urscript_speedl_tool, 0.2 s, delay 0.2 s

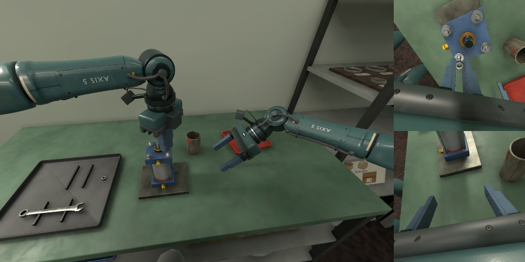R 78 407 392, -76 64 -11, -13 1 99, 85. L -83 314 346, -1 100 -1, 48 1 88, 13. Base. Camera 501, 0 61 79, 100 0 0

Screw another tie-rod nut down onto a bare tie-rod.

speedl(in_tool([0.000, 0.000, 0.000, 0.00, 0.00, 0.00]), a=5) # right
rq_move(57) # right
speedl(in_tool([0.000, 0.000, 0.038, 0.00, 0.00, 0.00]), a=5) # left
rq_move(233) # left
set_base([0.000, 0.000, 0.00])
